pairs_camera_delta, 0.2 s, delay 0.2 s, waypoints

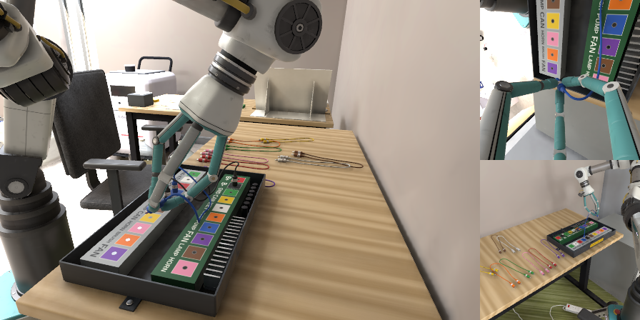R -123 64 429, -52 81 29, 67 59 -45, 8, tips 0 -10 198, 10 4 199, -9 5 199. Base. Camera 346, 2 -93 -36

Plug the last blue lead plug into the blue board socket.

position x=+50 y=-17 z=+47 rotation rx=-21.8 ry=+29.0 rz=-20.3 grip=+2 thumb thumb_x=+0 thumb_y=+15 thumb_z=-5 index index_x=-22 index_y=-11 index_z=-10 middle middle_x=+22 middle_y=-13 middle_z=-10 | base forward=+0 left=+0 turn_left=+0.0
